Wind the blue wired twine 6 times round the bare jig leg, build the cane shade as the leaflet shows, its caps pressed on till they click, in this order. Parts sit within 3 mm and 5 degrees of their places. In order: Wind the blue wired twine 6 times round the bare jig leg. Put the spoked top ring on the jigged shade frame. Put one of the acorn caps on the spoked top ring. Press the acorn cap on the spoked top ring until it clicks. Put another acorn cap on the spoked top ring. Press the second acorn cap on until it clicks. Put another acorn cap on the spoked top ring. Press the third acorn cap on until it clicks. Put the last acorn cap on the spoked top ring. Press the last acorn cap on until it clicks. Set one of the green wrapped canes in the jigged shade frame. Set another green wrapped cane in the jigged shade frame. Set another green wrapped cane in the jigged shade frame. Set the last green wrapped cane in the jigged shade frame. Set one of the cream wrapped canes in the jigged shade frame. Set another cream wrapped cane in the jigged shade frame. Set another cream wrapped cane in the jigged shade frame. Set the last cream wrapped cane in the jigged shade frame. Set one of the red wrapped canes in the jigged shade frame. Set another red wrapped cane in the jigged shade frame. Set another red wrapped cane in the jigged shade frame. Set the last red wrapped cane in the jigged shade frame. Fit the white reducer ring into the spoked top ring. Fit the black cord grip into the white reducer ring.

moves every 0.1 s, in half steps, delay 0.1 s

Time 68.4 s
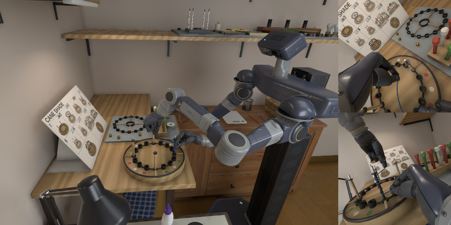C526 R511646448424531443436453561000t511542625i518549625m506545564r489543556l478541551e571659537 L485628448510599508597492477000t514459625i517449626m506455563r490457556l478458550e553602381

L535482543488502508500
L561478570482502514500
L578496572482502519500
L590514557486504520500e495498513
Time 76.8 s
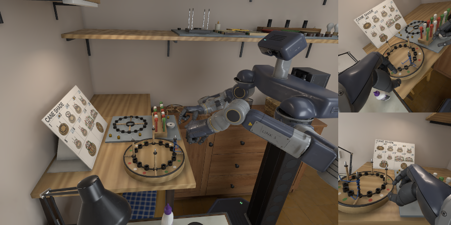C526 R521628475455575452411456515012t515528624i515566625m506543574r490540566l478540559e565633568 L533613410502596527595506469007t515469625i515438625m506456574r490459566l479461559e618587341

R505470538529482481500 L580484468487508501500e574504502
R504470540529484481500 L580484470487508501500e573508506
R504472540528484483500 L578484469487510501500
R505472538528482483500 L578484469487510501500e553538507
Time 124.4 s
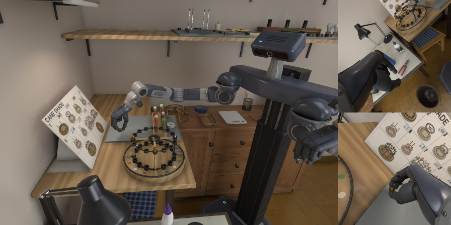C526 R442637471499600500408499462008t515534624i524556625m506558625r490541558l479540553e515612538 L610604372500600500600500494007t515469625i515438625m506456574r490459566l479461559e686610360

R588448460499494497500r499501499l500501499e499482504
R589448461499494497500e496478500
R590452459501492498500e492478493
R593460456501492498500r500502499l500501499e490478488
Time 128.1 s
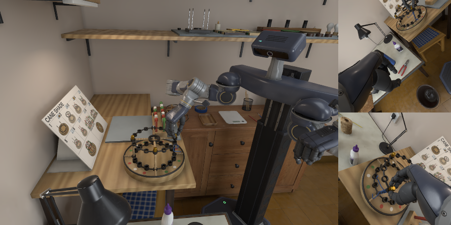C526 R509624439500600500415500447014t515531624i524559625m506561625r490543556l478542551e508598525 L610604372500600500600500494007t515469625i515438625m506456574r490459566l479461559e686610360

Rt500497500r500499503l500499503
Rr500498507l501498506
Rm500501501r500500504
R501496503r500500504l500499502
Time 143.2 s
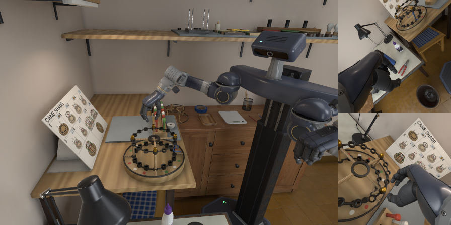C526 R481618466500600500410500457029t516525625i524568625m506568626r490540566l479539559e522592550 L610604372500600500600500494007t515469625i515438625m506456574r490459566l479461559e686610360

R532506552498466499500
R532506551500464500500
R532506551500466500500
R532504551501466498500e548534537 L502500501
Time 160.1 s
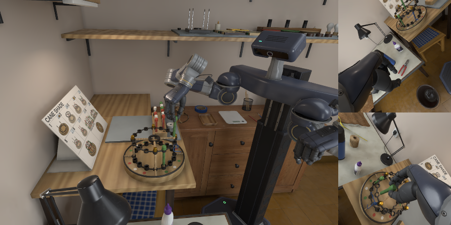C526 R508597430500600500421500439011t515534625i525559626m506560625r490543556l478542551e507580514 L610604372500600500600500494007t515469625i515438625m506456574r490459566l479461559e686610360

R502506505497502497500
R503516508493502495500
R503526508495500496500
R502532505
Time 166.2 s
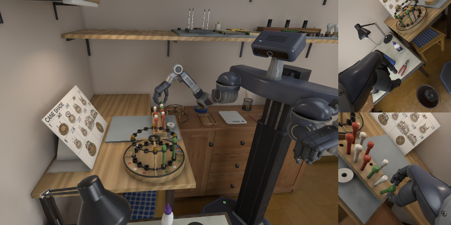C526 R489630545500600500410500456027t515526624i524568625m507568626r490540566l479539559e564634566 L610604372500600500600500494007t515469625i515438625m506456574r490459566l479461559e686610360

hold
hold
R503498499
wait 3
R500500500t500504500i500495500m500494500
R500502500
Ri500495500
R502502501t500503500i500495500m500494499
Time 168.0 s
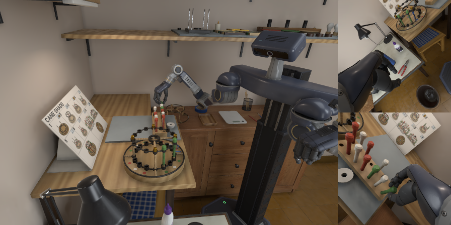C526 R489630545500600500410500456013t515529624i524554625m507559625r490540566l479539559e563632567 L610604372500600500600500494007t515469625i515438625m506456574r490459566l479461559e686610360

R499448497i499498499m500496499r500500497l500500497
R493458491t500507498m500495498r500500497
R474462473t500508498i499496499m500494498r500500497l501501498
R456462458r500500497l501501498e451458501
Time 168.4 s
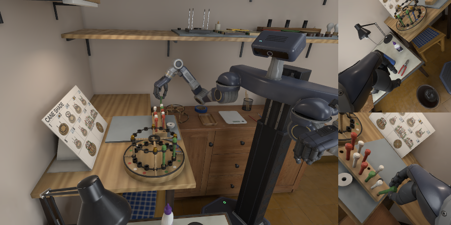C526 R487619543500600500410500456011t515531624i523555625m506559626r490540562l479540556e556625568 L610603372500600500600500494007t515469625i515438625m506456574r490459566l479461559e686610360

R445466443r500500497l501501498e443456493
R443472431t499509497m500494497l500500498e437458485
R455476421r500501497l500500498
R470478414500498500500t499510497l500500498
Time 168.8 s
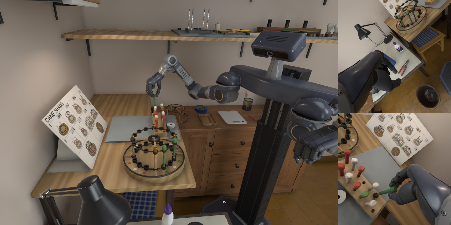C526 R475612529500600500410500456011t515531624i523554625m506559626r490540559l479540554e543615566 L610604372500600500600500494007t515469625i515438625m506456574r490459566l479461559e686610360

R483480408i500497498m499493497l500501498
R489480404t500511497r499501499
R490480402l500501499
R488480401r500501499e451468465
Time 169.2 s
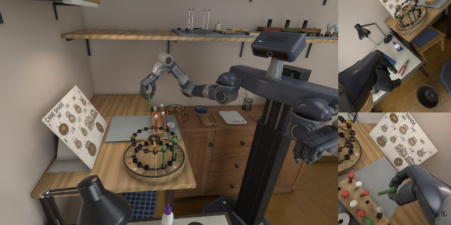C526 R470608508501600500410501456010t515531624i523554624m506559625r490541557l478541552e531610558 L610604372500600500600500494007t515469625i515438625m506456574r490459566l479461559e686610360

R488480401t500511497r500501499
R490478402499498502500m500492497r500502499
R490478402
R490480402i499498500m500492496
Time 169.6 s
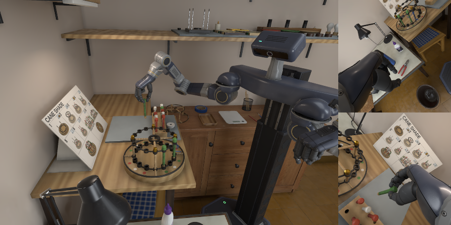C526 R467604486500600501411500455010t515531624i523554624m506559626r490543556l478542551e519602547 L610604372500600500600500494007t515469625i515438625m506456574r490459566l479461559e686610360

R488480401e457464437
R488480401e461464432
R489480404497498501500e467466430
R489480404
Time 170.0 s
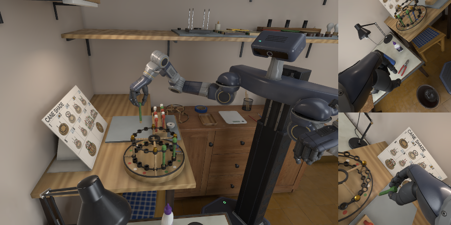C526 R464600464500600500411500455010t515531624i523554625m506559625r490543556l478542551e511594532 L610603372500600500600500494007t515469625i515438625m506456574r490459566l479461559e687610361

R490482413
R492484424
R495494451t499511497
R498504476
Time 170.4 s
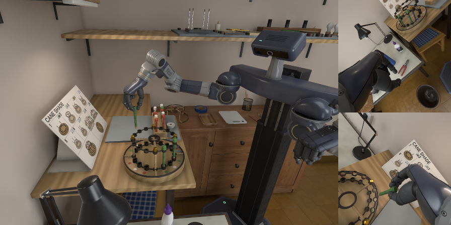C526 R461596445500600500411500454010t515531624i523554625m506559625r490543556l478542551e506589518 L610604372500600500600500494007t515469625i515438625m506456574r490459566l479461559e687610361

R500506494
hold
hold
hold
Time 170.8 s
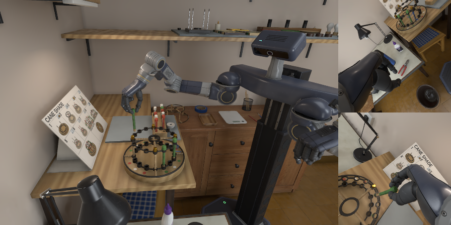C526 R461597443500600500411500454010t514531624i523554625m506559625r490543556l478542551e506589517 L610604372500600500600500494007t515469625i515438625m506456574r490459566l479461559e687610361

R505506498501500503500
R508516495
R506524496501500503500
R502530501
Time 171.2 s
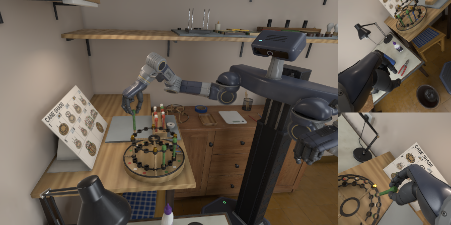C526 R462600442499600500411499454010t514531624i523554625m506559625r490543556l478542551e506592518 L610604372500600500600500494007t515469625i515438625m506456574r490459566l479461559e687610361

R501546503e503526516
R501562503e502532518
R501568503t498511497i500499500m500491496
R502568501
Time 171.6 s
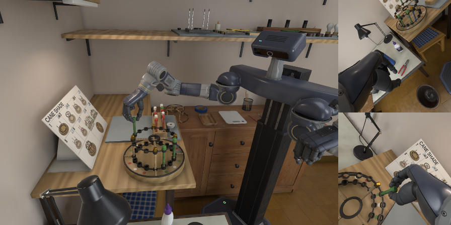C526 R462611442498600501411499454010t514531624i523554625m506559625r490543556l478542551e507599521 L610604372500600500600500494007t515469625i515438625m506456574r490459566l479461559e687610360

R501554503
R501536503
R503528503
R504526501
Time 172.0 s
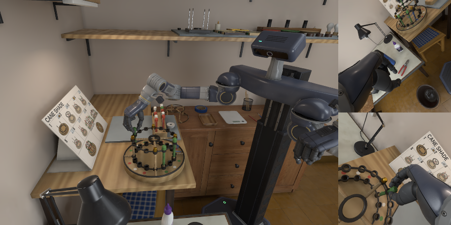C526 R462623442498600501411499454010t513531624i523554625m506559625r490543556l478542551e508606523 L610604372500600500600500494007t515469625i515438625m506456574r490459566l479461559e687610360

R502514501
hold
hold
Rt500509498m500493497
R501498503t500503499i500500499m500497499
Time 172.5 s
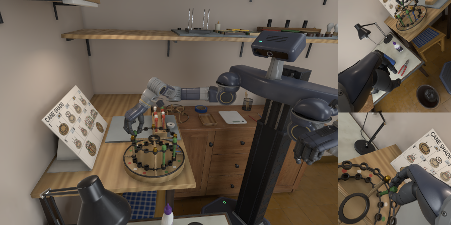C526 R462625442498600501411499454010t513531624i523554625m506559625r490543556l478542551e508607523 L610604372500600500600500494007t515469625i515438625m506456574r490459566l479461559e687610360

R501496503t500499500i500501500m500501500
R501494503t500498500i500502500m500502500
R502480501t500497500i500504501m500503500
R504466506500498500500t500496500i500505500m500504500e499478504
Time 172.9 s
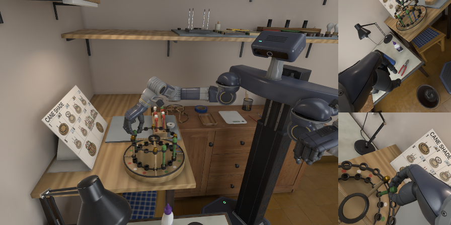C526 R462623442498600501411499454015t513528624i523556625m507561626r490543556l478542551e508606522 L610604372500600500600500494007t515469625i515438625m506456574r490459566l479461559e687610360

R509470522500496500500t501494500i500512500m500507500r500498504l501498502
R515482544500496500500t501497500r500499503l501497503
R524492571500492500500t501500500r500498507l500498505
R531498593500490500500r500500504l500499504
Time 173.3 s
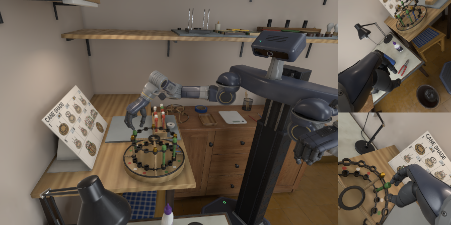C526 R465619451498600501413499450028t514524624i523567625m507568626r490542560l479539554e510605530 L610604372500600500600500494007t515469625i515438625m506456574r490459566l479461559e687610360

R534500603498488499500t501501500r500500504e544530581
R536502603499488497500r500500502l501500502e553528582
R536502603501488498500r500500502e557528575
R534502603501488498500r500500502l500500502e559528565
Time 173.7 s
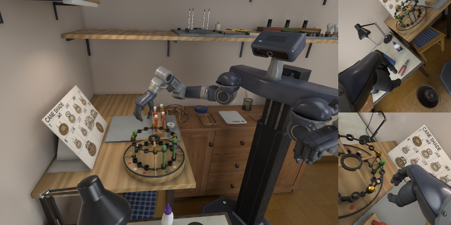C526 R473619474498600500418498443028t515525624i523568625m507568626r490541564l479539558e522612548 L610603372500600500600500494007t515469625i515438625m506456574r490459566l479461559e687610360

R535502601501488498500r500500502e563528560
R536500603501488498500r500499501
R536500603501488498500r500499501
R536502603501488498500
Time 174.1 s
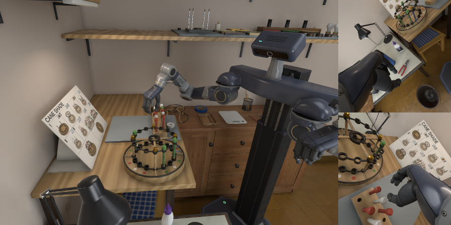C526 R480620497499600500423499436028t515525624i523568625m507568626r490541566l478539559e537619560 L610603372500600500600500494007t515469625i515438625m506456574r490459566l479461559e686610360

R534502603501488498500
R535500601501488498500e562516530
R532500591501490498500e555510525
R528502579501492498500e543508516
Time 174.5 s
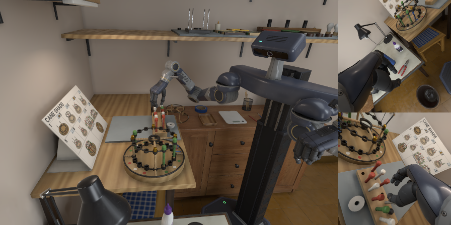C526 R488620518499600500429499429028t515525624i523568625m507568626r490540566l478539559e551624567 L610604372500600500600500494007t515469625i515438625m506456574r490459566l479461559e686610360

R519512552501494498500
R510518525
R505514510
hold
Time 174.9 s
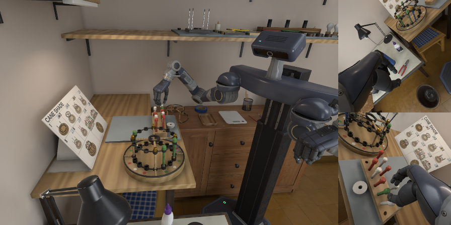C526 R490623526500600500431500427028t515525624i523568625m507568626r490540566l478539559e555627567 L610603372500600500600500494007t515469625i515438625m506456574r490459566l479461559e686610360

hold
hold
R503512499
R504526500
R504530501
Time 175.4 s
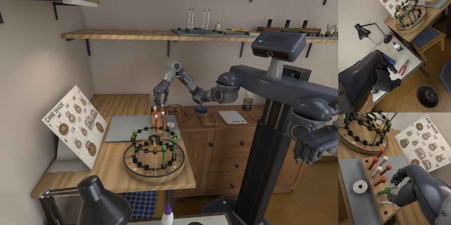C526 R491625526500600500431500427028t515525624i523568625m507568626r490540566l478539559e557629567 L610604372500600500600500494007t515469625i515438625m506456574r490459566l479461559e686610360

R502526501
R502516501500498500500
R502504501
hold
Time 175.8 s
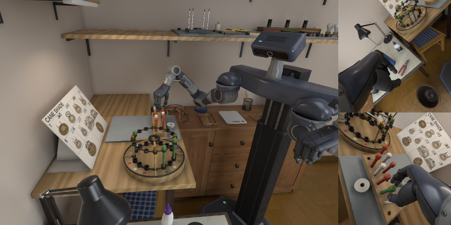C526 R491630526500600500432500427028t515525624i523568625m507568626r490540566l478539559e558632566 L610603372500600500600500494007t515469625i515438625m506456574r490459566l479461559e686610360

hold
R500500500t500505500i500496500m500494499
hold
R502502501
R502502501t500504500i500496500m500495500
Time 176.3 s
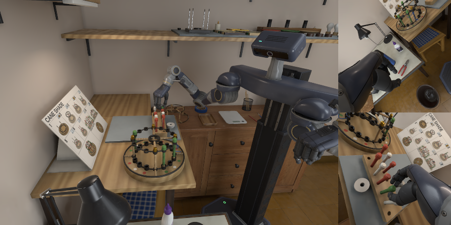C526 R491630526500600500432500427019t515530624i523564625m507563625r490540566l478539559e558632565 L610604372500600500600500494007t515469625i515438625m506456574r490459566l479461559e686610360

Rt500503500i500496500
Rt500503500i500496500m500496500
Rt500499500i500496500m500495500
Rt500503500i500499500m500499500
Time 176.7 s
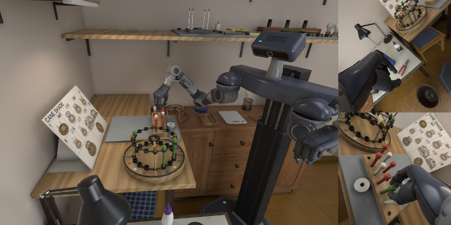C526 R491630526500600500432500427014t515531625i523561625m507559625r490540566l478539559e558632565 L610604372500600500600500494007t515469625i515438625m506456574r490459566l479461559e686610360

Rt501508498i500498499m499498499r500500499l501500499
R502496501t501515496i499497499m499497498r500500497l501501497
R502472501i499495498m499495497
R502448501t501513496i499493498m500494497r500500497e484458515
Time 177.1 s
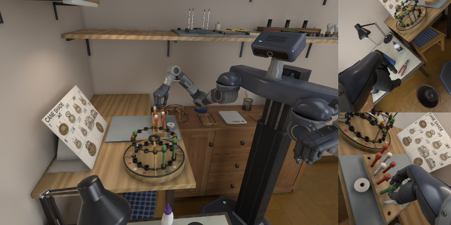C526 R491628526500600500432500427011t515534624i524561626m506559625r490540563l479540557e557630566 L610604372500600500600500494007t515469625i515438625m506456574r490459566l479461559e686610360

R500450496i499492497r500500497l500500498
R492464488i499492498m500494498l500500498
R472472472500498500500r500500497l500500498
R454474453500496500500r500500497l500501498
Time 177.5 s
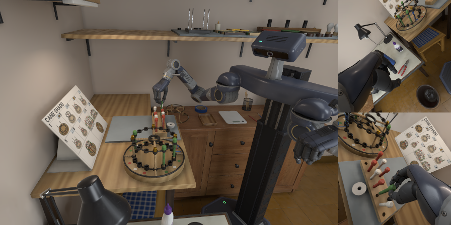C526 R488619523500600500432500427011t515534624i524561625m506558625r490540561l479540554e551622567 L610603372500600500600500494007t515469625i515438625m506456574r490459566l479461559e686610360

R444474438500496500500
R444472432500496500500r500501497l500501498e436460476
R462470426499494502500e443460474
R482468418499494502500
